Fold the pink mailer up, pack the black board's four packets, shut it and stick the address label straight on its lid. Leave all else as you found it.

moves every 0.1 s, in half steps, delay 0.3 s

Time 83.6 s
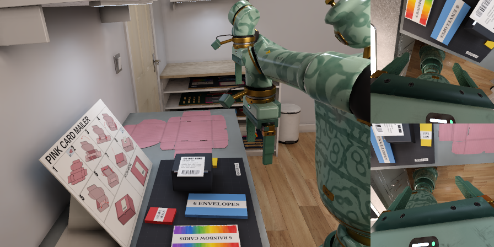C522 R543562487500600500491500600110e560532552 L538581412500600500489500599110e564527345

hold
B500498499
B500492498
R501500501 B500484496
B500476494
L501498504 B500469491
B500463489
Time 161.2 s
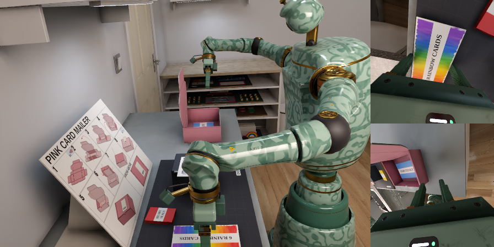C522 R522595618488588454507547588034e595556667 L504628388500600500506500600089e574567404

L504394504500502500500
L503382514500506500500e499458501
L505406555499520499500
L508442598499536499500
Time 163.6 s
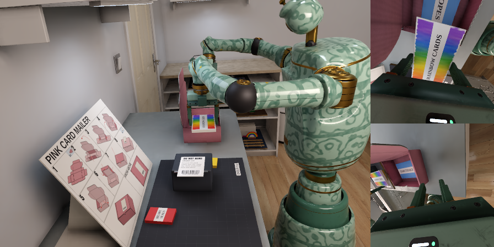C522 R522595617488588454507547588034e595557667 L510607526500600499600500493089e534558459

L505510600
L505506578
L502502541
L500500511
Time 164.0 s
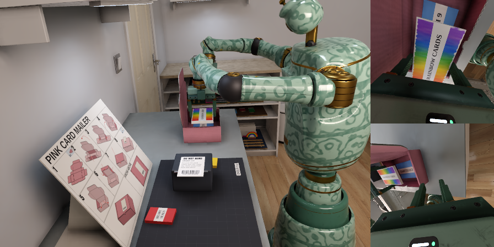C522 R522596618488588454507547588034e595557667 L510609552500600499600500492089e534559485

hold
hold
L500526500
L500554500
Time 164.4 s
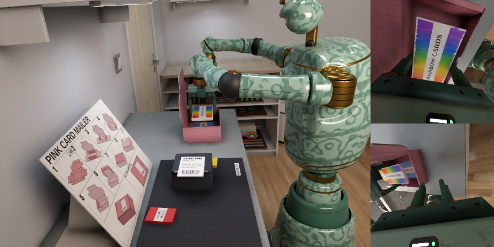C522 R522595617488588454507547588034e595557667 L510610557500600500600500493089e535560490

L500562500
L500560500
L501548501e504542501
L501536501e504532501
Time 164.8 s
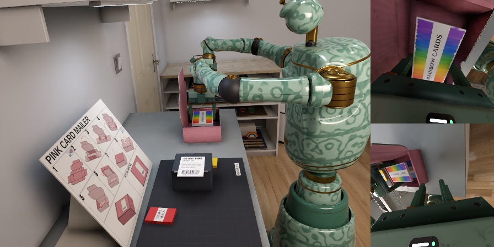C522 R522596618488588454507547588034e595557667 L510619557500600500600500493089e535566490

L501518499
L501506499500500500511
hold
hold
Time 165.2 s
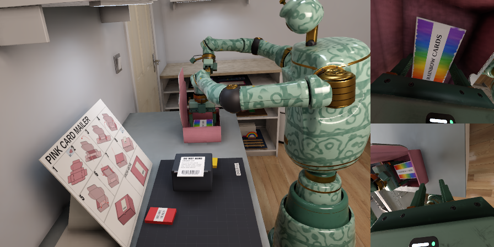C522 R522596618488588454507547588034e595556667 L510628557500600500600500493089e535572490

hold
L500490500
L501454499
L501418493500498500500
L500408460500488500500
